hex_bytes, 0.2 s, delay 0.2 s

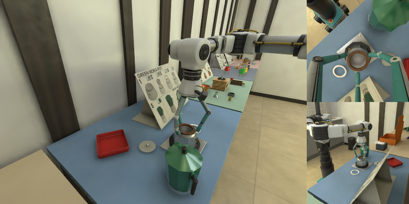R 131 329 473, 0 100 0, -96 0 27, 80, tips 0 -46 199, 41 23 199, -40 24 199. Camera 419, 0 41 91, 100 0 0

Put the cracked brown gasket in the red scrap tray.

8008008008008008009808007DC80D8098088007F5809800
